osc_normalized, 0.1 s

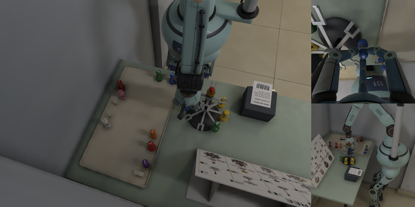R 358 68 874, -19 -3 -98, -50 -86 12, 25, tips 0 -20 146, 18 11 147, -18 10 146. Base. Camera 770 129 1677, -41 -20 -89, -32 95 -7

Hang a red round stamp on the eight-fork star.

[0.000, 0.000, 0.000, 0.000, 0.000, 0.000, 0.60, 0.000, -0.012, 0.000, 0.000, 0.000, 0.000, -0.008, 0.009, 0.001, 0.000, 0.000, 0.000]
